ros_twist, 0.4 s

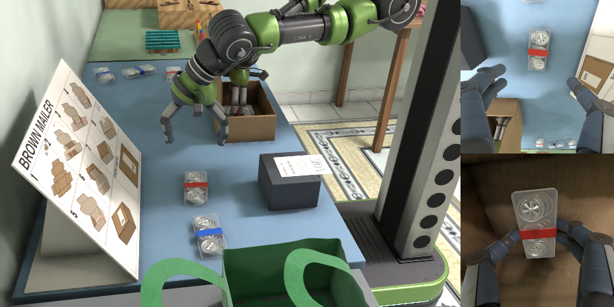R 536 -25 823, 11 0 -99, -1 100 0, 48, tips 0 -31 145, 12 33 147, -12 33 147. L 674 335 944, -1 -11 -99, 100 -7 0, 90, tips 0 54 146, 12 -53 147, -12 -53 147. Base. Camera 722 1138 1416, -13 -83 -54, -99 14 2

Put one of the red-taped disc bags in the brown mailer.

right_twist: {linear: {x: 0.002, y: 0.000, z: 0.005}, angular: {x: 0.00, y: 0.00, z: 0.00}}
right_gripper: {position: 0.049}
right_thumb: {thumb_x: 0.000, thumb_y: -0.027, thumb_z: 0.004}
right_index: {index_x: 0.000, index_y: 0.020, index_z: 0.002}
right_middle: {middle_x: 0.000, middle_y: 0.023, middle_z: 0.003}
left_twist: {linear: {x: 0.000, y: 0.000, z: 0.000}, angular: {x: 0.00, y: 0.00, z: 0.00}}
left_gripper: {position: 0.091}
left_thumb: {thumb_x: 0.000, thumb_y: 0.000, thumb_z: 0.000}
left_index: {index_x: 0.000, index_y: 0.000, index_z: 0.000}
left_middle: {middle_x: 0.000, middle_y: 0.000, middle_z: 0.000}
cmd_vel: {linear: {x: 0.000, y: 0.000}, angular: {z: 0.000}}
